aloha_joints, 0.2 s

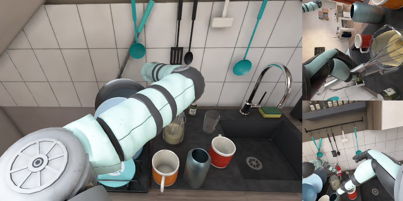R joints 64 54 -20 110 -103 72 -138, 435 -62 515, -24 82 -53, 93 34 11, 81, tips 13 -10 103, 18 89 104, 3 90 105. L joints 95 16 129 75 76 129 -46, 554 382 208, 62 -7 -78, 7 100 -3, 13, tips 12 -26 104, 17 -52 105, 4 -52 105. Torso joints 370. Camera 66 64 648, 53 59 -61, 73 -68 -2
[1.654, 0.275, 2.252, 1.306, 1.333, 2.258, -0.807, 0.16, 0.012, -0.026, 0.104, 0.017, -0.052, 0.105, 0.004, -0.052, 0.105, 1.120, 0.949, -0.346, 1.923, -1.806, 1.257, -2.401, 1.00, 0.013, -0.010, 0.103, 0.018, 0.089, 0.104, 0.003, 0.090, 0.105, 0.370]

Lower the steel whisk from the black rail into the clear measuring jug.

[1.649, 0.278, 2.251, 1.293, 1.336, 2.257, -0.800, 0.17, 0.012, -0.025, 0.104, 0.017, -0.053, 0.105, 0.004, -0.053, 0.105, 1.120, 0.948, -0.346, 1.923, -1.806, 1.258, -2.401, 1.00, 0.013, -0.010, 0.103, 0.018, 0.089, 0.104, 0.003, 0.090, 0.105, 0.370]
